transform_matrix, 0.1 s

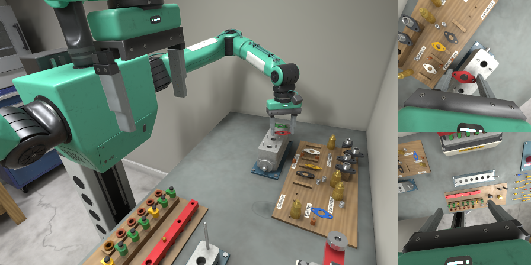R 465 -187 474, 0 0 -100, 0 -100 0, 110. L 552 357 150, 7 -11 -99, -90 -44 -2, 60. Base. Camera 674 -411 592, -47 73 -50, 87 49 -9
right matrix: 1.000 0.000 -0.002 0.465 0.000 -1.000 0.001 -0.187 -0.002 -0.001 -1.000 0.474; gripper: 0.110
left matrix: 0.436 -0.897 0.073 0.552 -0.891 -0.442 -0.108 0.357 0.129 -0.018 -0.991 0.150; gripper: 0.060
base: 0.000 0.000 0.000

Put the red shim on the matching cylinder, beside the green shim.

right matrix: 1.000 0.000 -0.001 0.465 0.000 -1.000 0.001 -0.186 -0.001 -0.001 -1.000 0.474
left matrix: 0.223 -0.975 0.012 0.532 -0.974 -0.224 -0.042 0.399 0.044 -0.002 -0.999 0.148; gripper: 0.054
